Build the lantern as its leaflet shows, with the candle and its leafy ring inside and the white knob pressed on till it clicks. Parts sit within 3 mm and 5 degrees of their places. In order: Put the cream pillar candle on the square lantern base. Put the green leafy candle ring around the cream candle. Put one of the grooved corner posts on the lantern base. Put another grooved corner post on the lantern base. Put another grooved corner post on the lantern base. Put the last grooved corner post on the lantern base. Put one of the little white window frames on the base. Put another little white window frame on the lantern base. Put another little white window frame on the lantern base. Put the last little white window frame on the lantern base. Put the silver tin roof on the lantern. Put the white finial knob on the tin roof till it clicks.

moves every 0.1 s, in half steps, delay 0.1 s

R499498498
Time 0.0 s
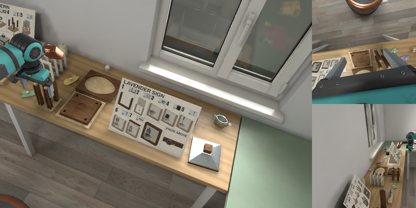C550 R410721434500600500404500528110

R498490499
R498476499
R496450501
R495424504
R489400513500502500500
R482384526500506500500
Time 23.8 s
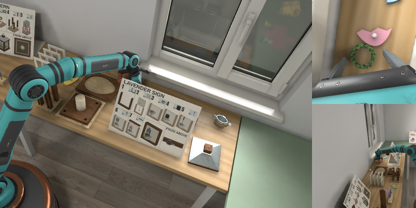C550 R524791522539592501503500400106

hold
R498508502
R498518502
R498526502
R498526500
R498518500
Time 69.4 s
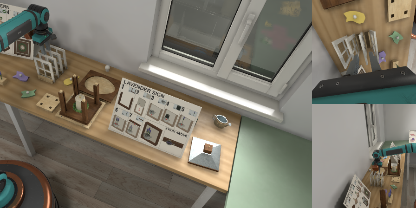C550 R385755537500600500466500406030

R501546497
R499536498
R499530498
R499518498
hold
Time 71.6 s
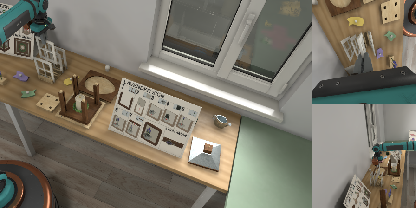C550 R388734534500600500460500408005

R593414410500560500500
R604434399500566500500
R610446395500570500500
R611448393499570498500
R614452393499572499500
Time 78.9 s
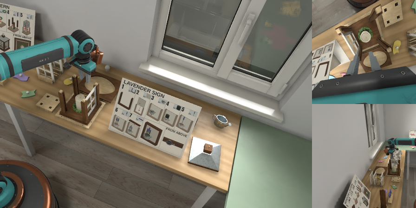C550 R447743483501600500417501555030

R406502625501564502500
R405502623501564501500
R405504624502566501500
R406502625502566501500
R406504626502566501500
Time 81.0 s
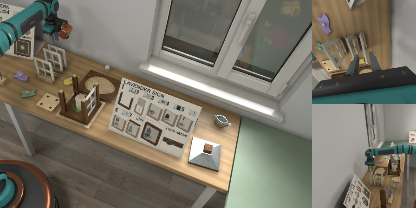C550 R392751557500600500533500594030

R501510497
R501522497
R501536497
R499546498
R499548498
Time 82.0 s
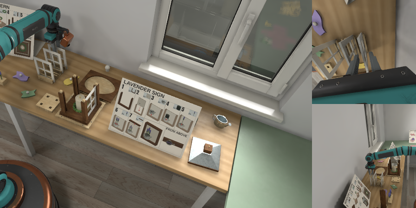C550 R393765557500600500534500594030

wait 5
R502498499
hold
hold
hold
hold
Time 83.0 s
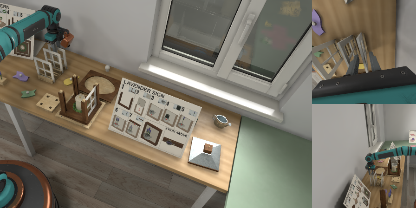C550 R393766557500600500534500594030

R499496498500500500470
hold
hold
hold
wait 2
R499480498
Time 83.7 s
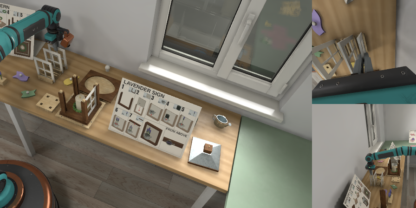C550 R393766557500600500534500594005

R499460498
R499422498
R501392496
R501364496
R503350490
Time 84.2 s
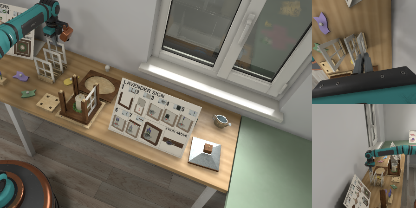C550 R393752557500600500534500594005

R511348472
R521356448
R538382412
R550410384
R560442366
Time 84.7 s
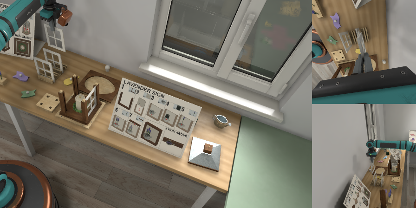C550 R397723548500600500534500594005

R563460356
R564470353
R564474353
R564474353
R566476353
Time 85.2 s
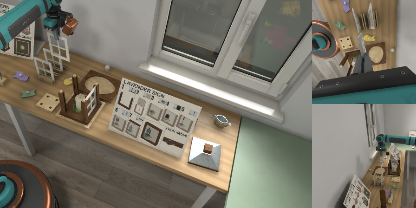C550 R411715517500600501534500594005

R565474351
R565474351
R563474352
R564476353
R563476358
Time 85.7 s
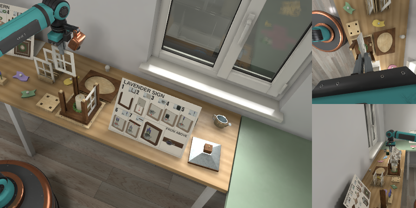C550 R426710483499600501534499594005

R560482366
R547504389
R535530419
R519546453
R509546478
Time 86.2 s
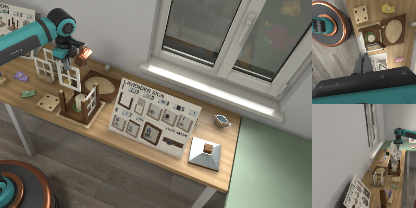C550 R436712461500600500534500594005

R502530493
hold
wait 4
R497498497
hold
hold
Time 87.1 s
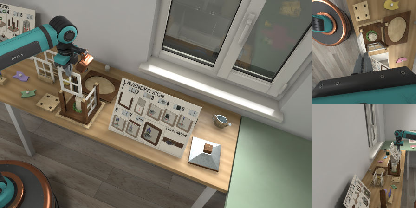C550 R436716460500600500534500594005

R497508499
R497516499
R497522499
R499522498
R499520498
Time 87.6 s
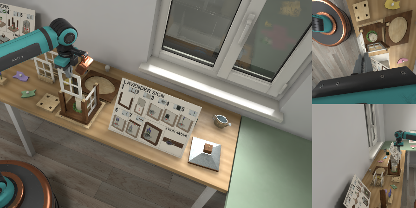C550 R436719460500600500534500594005

R497520499
R497518499
R497516499
hold
hold
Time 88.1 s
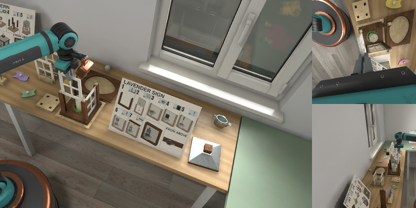C550 R436724460500600500534500594005

hold
hold
R497512499
R499528498
R499552498
R499568498
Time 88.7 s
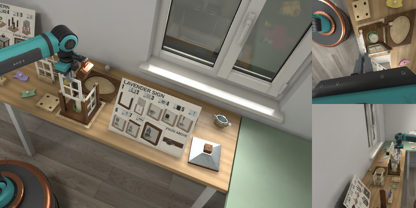C550 R436728460500600500534500594005

R497580499
R497582499
R497582499
R499582496
R499580496
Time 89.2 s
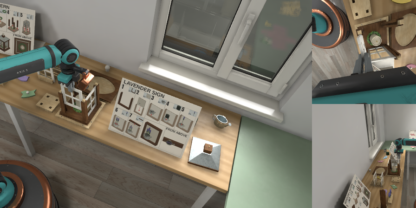C550 R436745460500600500534500594005

R499574498
R497558499
R497542499
R497528499
R497520499
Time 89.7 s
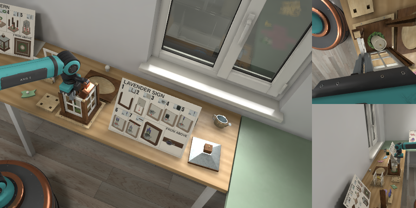C550 R436758460500600500534500594005

R497514499
hold
R499500498
hold
hold
R499500498500500500521
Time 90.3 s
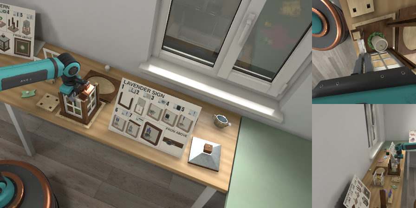C550 R436761460500600500534500594005

hold
hold
hold
hold
hold
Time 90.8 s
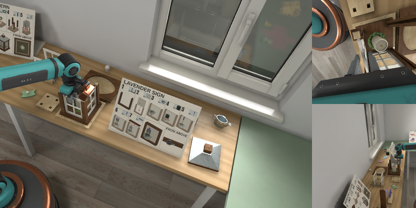C550 R436761460500600500534500594026

R497482499
R497464499
R494436502
R488418509
R474418529
R455436551500500500504
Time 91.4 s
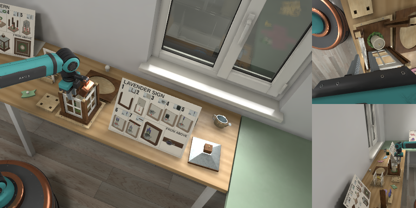C550 R435750461500600500534500594026

R434466577
R417490598
R407506608
R402512612
R402514612
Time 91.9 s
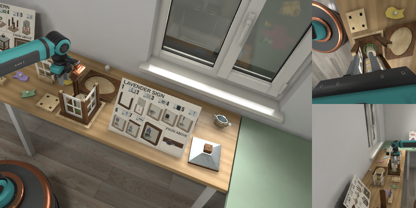C550 R422745477501600500534500594030

R403514614
R403514614
R403514614
R403514614
R404514611
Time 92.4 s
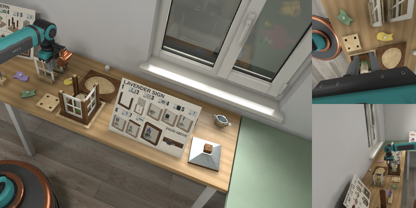C550 R400748504501600499534500594030

R410512605
R422512590
R442508568
R459506547
R479502525
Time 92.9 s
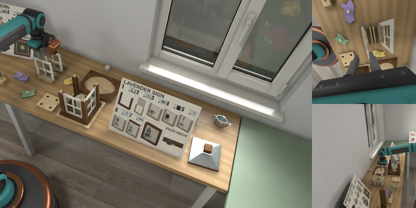C550 R383751524501600500534500594030

R491500510
hold
R499498498
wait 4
R501498497
hold
hold
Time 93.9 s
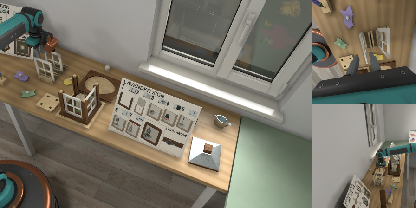C550 R381752526500600500534500594030

hold
R501512497
R501528497
R501552497
R500566500
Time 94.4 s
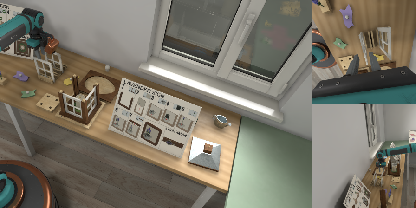C550 R382755526500600500534500594030

R499562498
R499548498
R499526498
hold
hold
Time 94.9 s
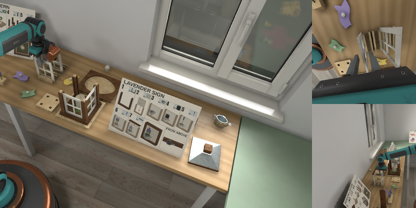C550 R382766526500600500534500594030

hold
R499498498500500500470
hold
hold
hold
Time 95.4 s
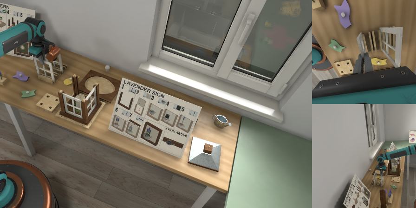C550 R382766526500600500534500594005

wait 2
R499480498
R499460498
R499424498
R501396497
R501368497
